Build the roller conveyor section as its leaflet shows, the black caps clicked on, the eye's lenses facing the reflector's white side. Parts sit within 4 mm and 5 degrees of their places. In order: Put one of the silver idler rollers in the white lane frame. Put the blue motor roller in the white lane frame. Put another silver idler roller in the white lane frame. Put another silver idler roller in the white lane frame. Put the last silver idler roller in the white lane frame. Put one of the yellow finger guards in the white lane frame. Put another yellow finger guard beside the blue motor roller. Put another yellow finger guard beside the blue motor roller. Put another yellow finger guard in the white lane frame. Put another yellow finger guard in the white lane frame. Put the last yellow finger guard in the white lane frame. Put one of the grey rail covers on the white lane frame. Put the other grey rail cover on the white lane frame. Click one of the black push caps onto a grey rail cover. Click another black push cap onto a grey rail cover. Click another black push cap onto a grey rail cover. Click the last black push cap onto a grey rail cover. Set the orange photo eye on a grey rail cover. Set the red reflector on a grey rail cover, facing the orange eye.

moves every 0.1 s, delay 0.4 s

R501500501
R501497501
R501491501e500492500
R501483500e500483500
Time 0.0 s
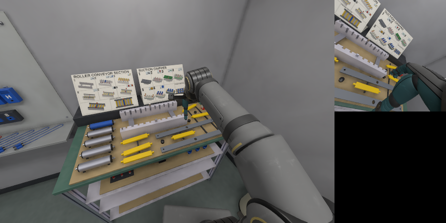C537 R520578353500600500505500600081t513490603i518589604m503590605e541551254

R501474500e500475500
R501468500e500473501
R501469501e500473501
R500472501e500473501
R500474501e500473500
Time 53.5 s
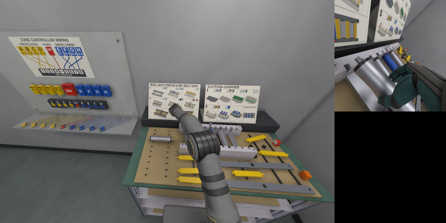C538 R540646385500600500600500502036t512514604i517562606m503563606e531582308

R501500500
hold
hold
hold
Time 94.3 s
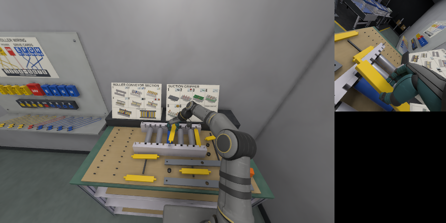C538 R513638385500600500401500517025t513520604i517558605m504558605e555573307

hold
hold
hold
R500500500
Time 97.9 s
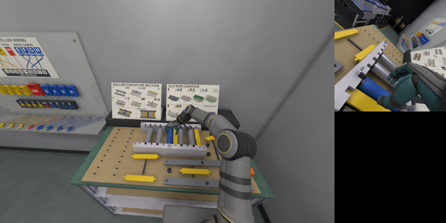C538 R508641380500600499404500529041t512512605i518566605m503566605e554567302

R473505467500522500500
R472506467500522500500
R472508467500522500500
R473509467500523500500
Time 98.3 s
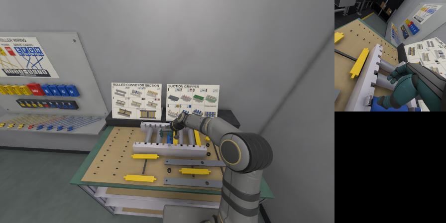C538 R499641368500600499416500555042t512512605i518566605m504566605e548559290

R474509469500522500500
R475508471500520500500
R475509472500520501500
R475510471500520501500
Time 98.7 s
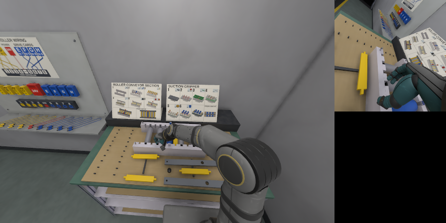C538 R489644357500600499434501575042t512512605i518566605m504566605e540554281

R474511470500521500500
R473512469501522500500
R472513469501523500500
R472514469501523500500
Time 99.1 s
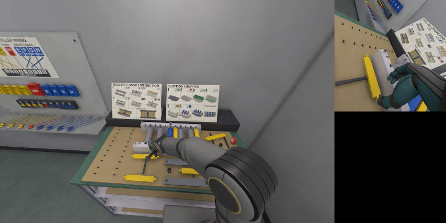C538 R482647348500600499451501587042t512512605i518566605m504566605e534554275

R474515470500521500500
R477515473500519500500
R482515478500515500500
R486514483500512500500
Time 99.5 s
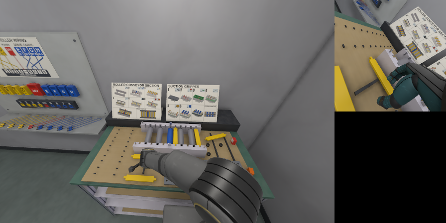C538 R471652336500600500478500598042t512512605i518566605m504566605e523555269

R491511489500508500500
R495506494
hold
R501500500
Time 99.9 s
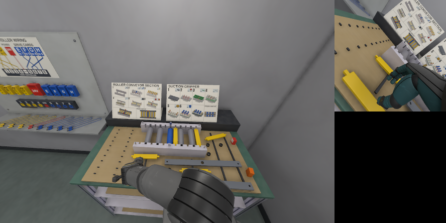C538 R463657327500600500500500600042t512512605i518566605m504566605e514559267

hold
hold
hold
hold
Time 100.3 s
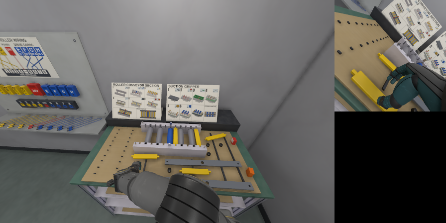C538 R462659324500600500505500600042t512512605i518566605m504566605e512560266

R501499501
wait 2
R501508501
R501517501
R501526501
R501528501t500503500i500497500m500497500
R502525501t501505500m500499500
R501520501t500503500i500498500m500498500
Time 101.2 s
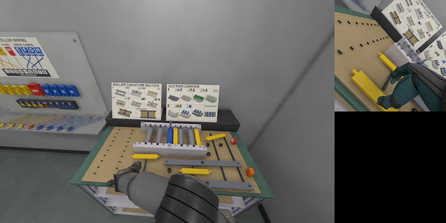C538 R461661324500600500505500600042t512512605i518566605m504566605e512560266

R501512501t500505500i500497500m500499500
Rt500499500i500499500
Rt500499500
Rt500502500i500497500m500498500
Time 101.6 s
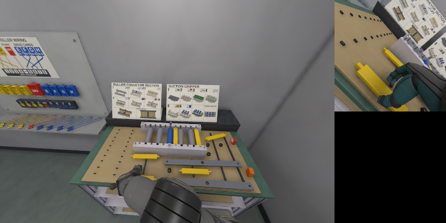C538 R462671325500600500505500600036t513515605i518564605m504565605e505565267

Rt500505500i500495500m500495500
Ri500495500
Rt500505500i500494500m500495500
Rt500499500i500499500m500495500
Rt500501500i500498500m499500500
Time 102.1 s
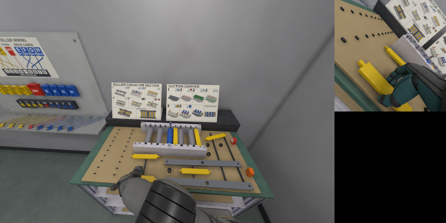C538 R461672325500600500505500600033t513516605i518562605m504563605e503566267

Rt500508498i500495498m500499499
Rt501515497i500491498m500498499
Rt502519495i500489497m500495498
hold
Ri499488496m500494498
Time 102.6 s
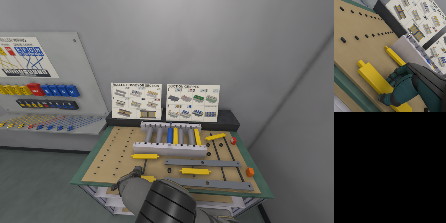C538 R461672325500600500505500600028t513518605i518558606m504558605e503566267

Ri499488497
hold
hold
R501491500
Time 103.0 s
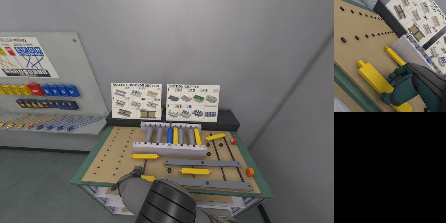C538 R461672325500600500505500600025t513520604i518558605m503559605e503566267

R502482501
R504471505500497501500
R507464510500494500500
R511461518500488500500
